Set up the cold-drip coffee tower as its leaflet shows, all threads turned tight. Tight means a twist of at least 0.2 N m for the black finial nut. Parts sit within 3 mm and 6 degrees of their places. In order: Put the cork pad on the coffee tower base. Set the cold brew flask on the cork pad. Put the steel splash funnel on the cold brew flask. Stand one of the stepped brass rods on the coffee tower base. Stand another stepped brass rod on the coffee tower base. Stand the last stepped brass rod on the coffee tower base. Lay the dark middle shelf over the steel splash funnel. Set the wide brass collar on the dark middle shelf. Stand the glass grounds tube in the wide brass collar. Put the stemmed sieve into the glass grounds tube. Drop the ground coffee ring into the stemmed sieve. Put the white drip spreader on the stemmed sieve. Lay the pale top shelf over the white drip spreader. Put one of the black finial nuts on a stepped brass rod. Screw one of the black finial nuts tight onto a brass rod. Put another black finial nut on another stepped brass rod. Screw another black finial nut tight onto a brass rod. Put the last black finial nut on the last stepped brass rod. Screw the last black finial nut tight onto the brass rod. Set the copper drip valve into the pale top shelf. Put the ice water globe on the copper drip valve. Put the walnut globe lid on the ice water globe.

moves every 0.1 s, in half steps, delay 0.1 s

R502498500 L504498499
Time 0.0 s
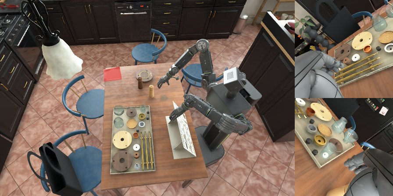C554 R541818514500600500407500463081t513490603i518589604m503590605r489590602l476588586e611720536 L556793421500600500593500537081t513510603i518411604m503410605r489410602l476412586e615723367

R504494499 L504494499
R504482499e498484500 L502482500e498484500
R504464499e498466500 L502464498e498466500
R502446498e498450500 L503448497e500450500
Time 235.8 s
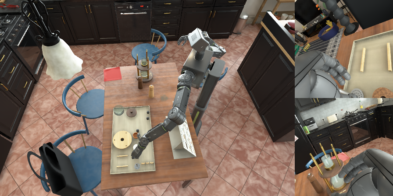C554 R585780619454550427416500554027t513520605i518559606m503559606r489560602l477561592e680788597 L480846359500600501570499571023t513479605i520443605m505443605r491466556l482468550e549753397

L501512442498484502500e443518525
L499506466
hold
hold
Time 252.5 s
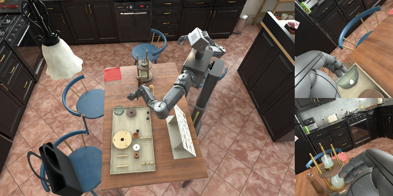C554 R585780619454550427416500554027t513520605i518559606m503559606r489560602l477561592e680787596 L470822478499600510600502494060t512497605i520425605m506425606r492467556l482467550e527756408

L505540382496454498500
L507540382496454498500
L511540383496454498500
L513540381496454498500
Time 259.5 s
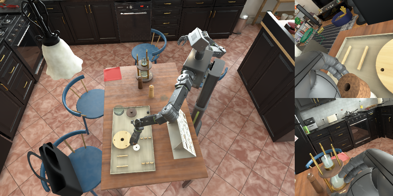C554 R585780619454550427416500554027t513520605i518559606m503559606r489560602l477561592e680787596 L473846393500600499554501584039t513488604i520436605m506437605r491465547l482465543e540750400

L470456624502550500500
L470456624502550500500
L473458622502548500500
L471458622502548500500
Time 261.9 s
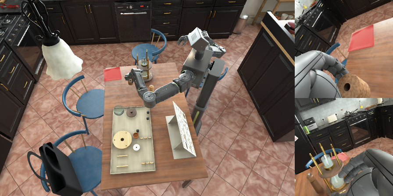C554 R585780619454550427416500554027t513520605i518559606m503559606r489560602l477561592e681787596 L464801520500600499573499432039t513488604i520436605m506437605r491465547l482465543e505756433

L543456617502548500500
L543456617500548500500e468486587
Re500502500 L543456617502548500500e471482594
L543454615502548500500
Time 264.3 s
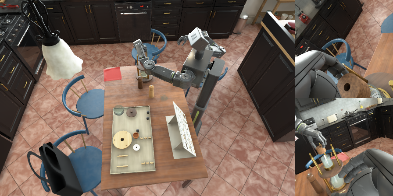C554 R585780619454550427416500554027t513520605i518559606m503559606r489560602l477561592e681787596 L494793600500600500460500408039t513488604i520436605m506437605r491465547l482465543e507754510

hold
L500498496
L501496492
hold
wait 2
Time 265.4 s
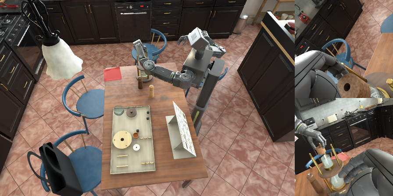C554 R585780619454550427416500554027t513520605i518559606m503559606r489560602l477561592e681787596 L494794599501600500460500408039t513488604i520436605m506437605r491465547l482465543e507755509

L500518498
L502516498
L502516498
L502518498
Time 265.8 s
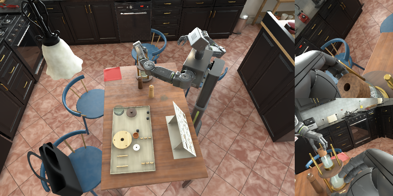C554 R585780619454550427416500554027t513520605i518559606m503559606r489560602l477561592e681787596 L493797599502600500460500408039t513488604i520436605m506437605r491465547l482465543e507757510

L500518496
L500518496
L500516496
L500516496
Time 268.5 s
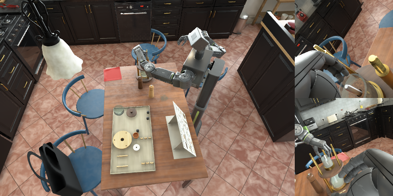C554 R585780619454550427416500554027t513520605i518559606m503559606r489560602l477561592e681787596 L493808600501600500460500408046t512493605i520433605m506435605r492464548l481466544e509763511

Lt500501500i500495500m500489500r500501503
Lm500496500l500500503
Lm500501500r500502503l500500502
Ll500500502
Lm500502500
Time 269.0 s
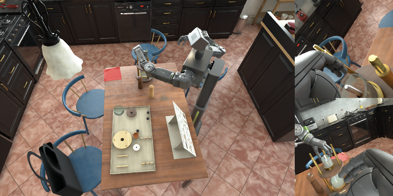C554 R585780619454550427416500554027t513520605i518559606m503559606r489560602l477561592e681787596 L493808600501600500460500408056t512495605i520427605m506425605r492466551l481466547e509763511

Lt501500500r500500502l500500501
hold
Lr500499501l500500501
L500494496t500504500i500496500m500497500r500499501l501501501
L500468496t500508500i500492500m500492500
L500438496
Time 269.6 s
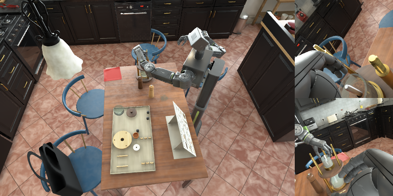C554 R585780619454550427416500554027t513520605i518559606m503559606r489560602l477561592e681787596 L493808600501600500460500408056t513495605i520427606m506426605r492467555l482467549e509763511

L502406496e494448499
L501388494502498498500e492438497
L494392479505494488500
L486412460510488477500
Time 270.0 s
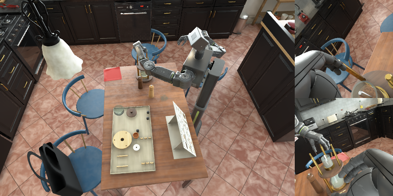C554 R585780619454550427416500554027t513520605i518559606m503559606r489560602l477561592e681787596 L493795600501600500460501408071t513503605i520419606m506419605r492466555l482467550e507756510

L471458427515484467500
L457502398517482463500
L449536379518480461500
L448548371517480463500e476570369
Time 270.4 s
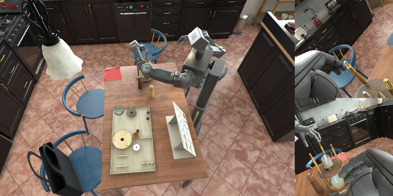C554 R585781619454550427416500554027t513520605i518559606m503559606r489560602l477561592e681787596 L489785590517598508469513406071t513503605i520419606m506419605r492466555l482467550e501756498

L450552371517478465500e488564372
L452554371515476469500e497558377
L452554371513474471500e509554382
L452554371511472473500e516546389
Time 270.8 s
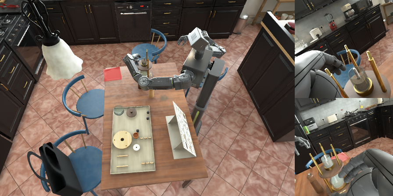C554 R585780619454550427416500554027t513520605i518559606m503559606r489560602l477561592e681787596 L480793569534591521486528405071t513503605i520419606m506419605r492466555l482467550e498767475

L452552371508472475500
L452550373508470477500
L452552373508470479500
L454552373506470478500
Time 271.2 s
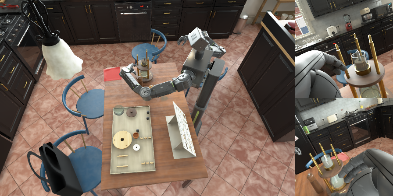C554 R585780619454550427416500554027t513520605i518559606m503559606r489560602l477561592e680787596 L472802548543584534507534406071t513503605i520419606m506419605r492466555l482467550e501775456

L456552373504468482500e531514423
L458550373499468486500
L460550374497466490500
L466548372495466489500
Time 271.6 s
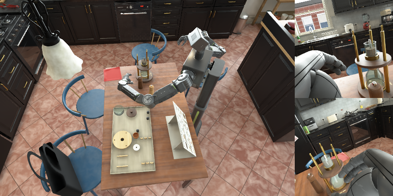C554 R585780619454550427416500554027t513520605i518559606m503559606r489560602l477561592e680787596 L463811526545578544529534411071t513503605i520419606m506419605r492466555l482467550e507778441

L472550371495466489500
L480550370495466489500
L486550370493468491500e540486437
L494550369488468495500
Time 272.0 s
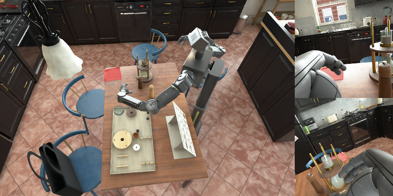C554 R585780619454550427416500554027t513520605i518559606m503559606r489560602l477561592e680787596 L457819504540576551549530418071t513503605i520419606m506419605r492466555l482467550e513779429

L502550370484470499500
L510550370482470500500
L516548371482470500500
L522548371482470500500
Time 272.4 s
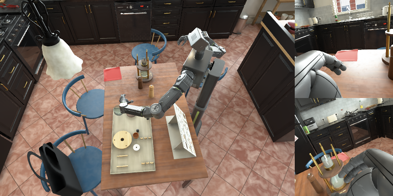C554 R585780619454550427416500554027t513520605i518559606m503559606r489560602l477561592e680787597 L456828481531579552564523427071t513503605i520419606m506419605r492466555l482467550e521775418

L528548372482474500500e549470452
L534548375480476502500e544472458
L536546375476480504500e546472462
L538546377473482506500e539468468
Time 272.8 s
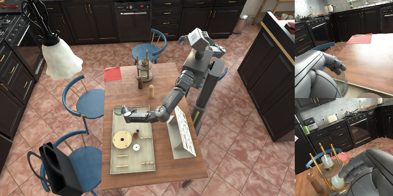C554 R585780619454550427416500554027t513520605i518559606m503559606r489560602l477561592e680787597 L459837459522585548576516437071t513503605i520419606m506419605r492466555l482467550e529769409

L538546377473482506500e533470473
L538548377473482506500e526476478
L538548377473484506500e532490481
L538550377473486506500e540508484
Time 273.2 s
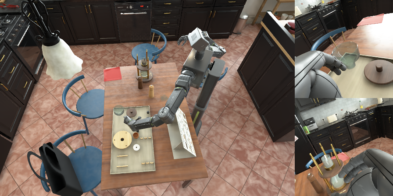C554 R585780619454550427416500554027t513520605i518559606m503559606r489560602l477561592e680787597 L464846437514592536582510444071t513503605i520419606m506419605r492466555l482467550e535764404

L538550377473488508500e550528485
L538548375471490507500e553544487
L538548375471494509500e555556493
L538550377469494507500e550562501
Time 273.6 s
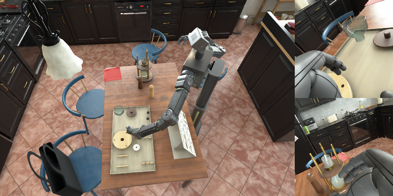C554 R585780619454550427416500554027t513520605i518559606m503559606r489560602l477561592e680787596 L470854415507597522586506449071t513503605i520419606m506419605r492466555l482467550e543768401

L537548387471494507500
L533544403475494506500
L525534424482496504500
L519526446486498503500
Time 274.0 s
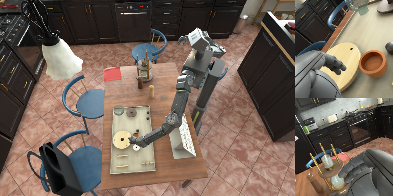C554 R585780619454550427416500554027t513520605i518559606m503559606r489560602l477561592e680787597 L475862394501600507588502452071t513503605i520419606m506419605r492466555l482467550e550778401

L511516469
hold
hold
hold
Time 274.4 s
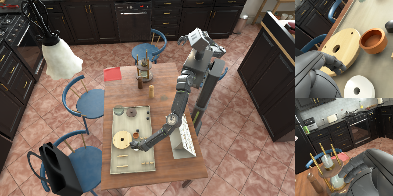C554 R585780619454550427416500554027t513520605i518559606m503559606r489560602l477561592e680787596 L477865386500600501588500452071t513503605i520419606m506419605r492466555l482467550e550781403

hold
hold
hold
L500500504
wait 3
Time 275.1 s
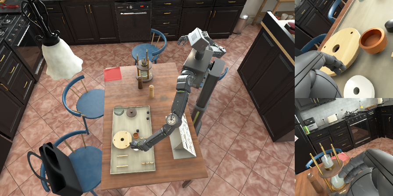C554 R585780619454550427416500554027t513520605i518559606m503559606r489560602l477561592e680787596 L477866386500600500588500453071t513503605i520419606m506419605r492466555l482467550e550781403

hold
L502514502
L502530502498500502500
L502538502
L500534502
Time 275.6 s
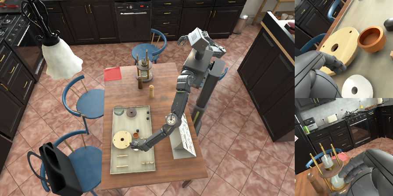C554 R585780619454550427416500554027t513520605i518559606m503559606r489560602l477561592e680787596 L477868387500600500588500453071t513503605i520419606m506419605r492466555l482467550e549783404

hold
hold
L502502500
hold
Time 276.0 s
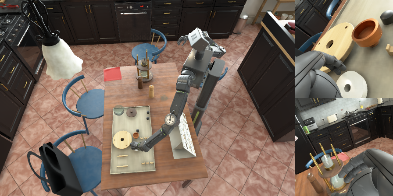C554 R585780619454550427416500554027t513520605i518559606m503559606r489560602l477561592e680787596 L477872387499600500588500452071t513503605i520419606m506419605r492466555l482467550e548787407

hold
Lt500498500i500502500m500503500
Lt500496500i500504500m500505500
Li500504500
Lt500497500i500504500m500505500
Lt500497500i500504500m500505500
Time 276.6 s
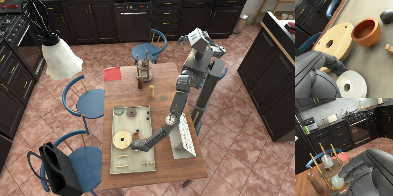C554 R585780619454550427416500554027t513520605i518559606m503559606r489560602l477561592e680787596 L477872387499600499588500453063t513499605i520423605m506423605r492466555l482467550e548788407

Lt500497500i500504500m500505500
Lt500497500i500504500m500505500
Lt500497500i500504500m500505500
Lt500497500i500504500m500505500
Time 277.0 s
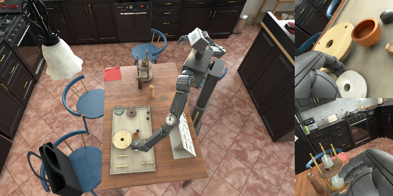C554 R585780619454550427416500554027t513520605i518559606m503559606r489560602l477561592e680787596 L477872387499600499588500453055t513496605i520428605m505429605r492466555l482467550e548788407

Lt500497500i500504500m500505500
Lt500501500i500500499m500501500
Lt500494500i500503500m500503499r500500499
Lt500486500i499506500m500506499r500500498l500500498
Lt501480498i499508500m500508498
Lr500500497l501500498
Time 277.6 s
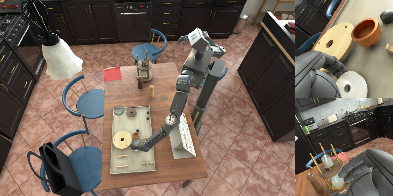C554 R585780619454550427416500554027t513520605i518559606m503559606r489560602l477561592e680787596 L477872387499600499588500453051t513495605i520430605m505432605r492466555l482467550e548788407

Lt501481498i499509499m500509498l501500498
Li499510499m499510498r500500498
Lr500500498l500500498
Lr500500498l500500498
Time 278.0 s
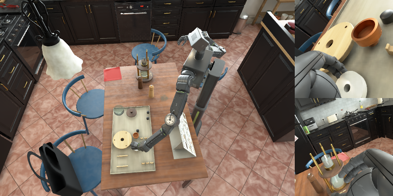C554 R585780619454550427416500554027t513520605i518559606m503559606r489560602l477561592e680787596 L477872387499600499588500453049t513493605i520431605m505433605r492467552l483467547e548788407

hold
L500494500r500500498l500499498
L500474500
L502450504502500500500
L504426522504506504500t500482498r500499499l500499499
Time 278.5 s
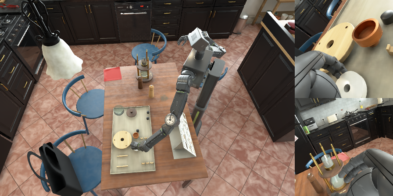C554 R585780619454550427416500554027t513520605i518559606m503559606r489560602l477561592e680787596 L477871387499600499588500453049t513493605i520431605m505433605r492467549l482467544e548787406

L506414545507512511500e558442459
L509418579511516515500e573464469
L510430605511516515500e582494484
L511440622511516515500i500509499r499499499l500499499e579512495
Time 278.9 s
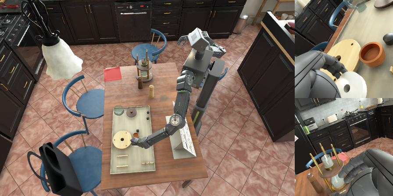C554 R585780619454550427416500554027t513520605i518559606m503559606r489560602l477561592e680787597 L478858393495600503585506448049t512494605i519431605m505433605r492466548l482466543e557777399

L510444628510516517500e570528505
L510446629512516517500e563538512
L510446629513516515500e554548519
L510448629513516513500e540544520
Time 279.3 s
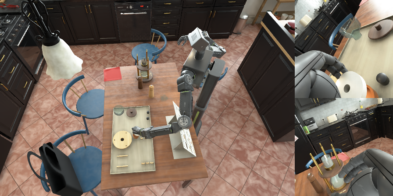C554 R585780619454550427416500554027t513520605i518559606m503559606r489560602l477561592e680787596 L480849415486599509579517441049t512494605i520431605m505433605r491465547l482465543e570779399

L510448629513516513500e528542521
L508448631513518513500e518538520
L508448631513518511500
L508448631511516511500
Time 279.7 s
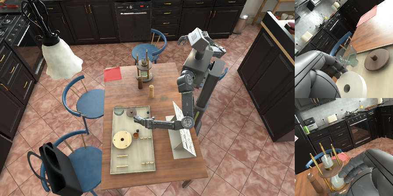C554 R585780619454550427416500554027t513520605i518559606m503559606r489560602l477561592e680787597 L482840438480596517571527435049t512494605i520431605m505433605r491465547l482465543e576786401

L510450631509516509500
L510450631508516505500
L508448631504518502500
L506446631502518500500
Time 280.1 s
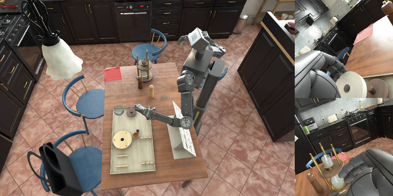C554 R585780619454550427416500554027t513520605i518559606m503559606r489560602l477561592e680787597 L483831460477594524563533430049t512494605i520431605m505433605r491465547l482465543e573786402

L506446631502516500500
L508448631502516500500
L508448631502516500500
L508446631502516500500
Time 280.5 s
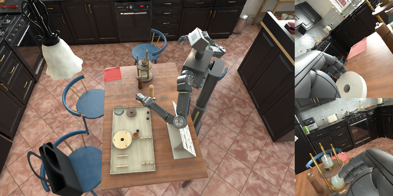C554 R585780619454550427416500554027t513520605i518559606m503559606r489560602l477561592e680787597 L485822483480594527556534424049t512494605i520431605m505433605r491465547l482465543e560786403

L508446631502516502500e401530553
L506446631502516502500
L506446629502516500500
L506446631502516500500
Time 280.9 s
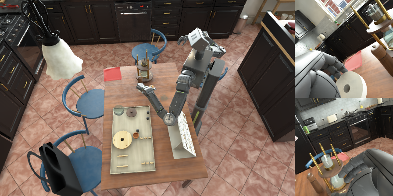C554 R585780619454550427416500554027t513520605i518559606m503559606r489560602l477561592e680787597 L487813506482594529549534420049t512494605i520431605m505433605r491465547l482465543e543791411

L508444631500516500500t502481498i499509499m501509498r500499499
L508444633496518500500
L508444633492518497500
L507444635490518497500e406492644
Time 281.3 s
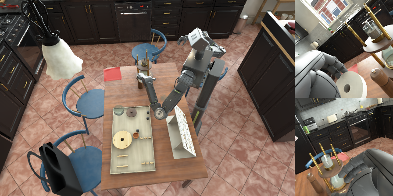C554 R585780619454550427416500554027t513520605i518559606m503559606r489560602l477561592e680787597 L488805528486594530541533415049t513494605i520431605m506433605r491464547l482465542e527799431

L509442635488518497500e403456636
L510442633486516497500e404426626
L508442631484516495500e410404622
L508444631484516495500e422390621
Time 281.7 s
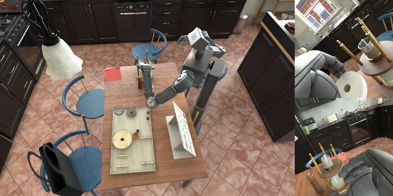C554 R585780619454550427416500554027t513520605i518559606m503559606r489560602l477561592e680787596 L490796552491597524533525409049t513494605i520431605m506433605r491464547l482465542e511794455

L508444631484516497500e438382623
L508442631484516499500e456374624
L506442631484516499500e478378630
L506446631482516498500e503394643
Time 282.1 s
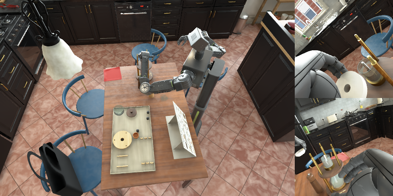C554 R585780619454550427416500554027t513520605i518559606m503559606r489560602l477561592e681787596 L492787575497599514524515404049t513494605i520431605m506433605r491464547l482465542e500775476

L506460627482516498500e523404643
L507504597484514499500e528436611
L504546561488512501500e524472571
L500568526e515510532
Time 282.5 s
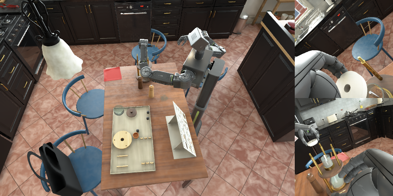C554 R585781619454550427416500554027t513520605i518559606m503559606r489560602l477561592e681787596 L494782596500600503515503401049t513494605i520431605m506433605r491464547l482465542e502759500

L497564506498504502500
L498556498
L500548496
L500530498
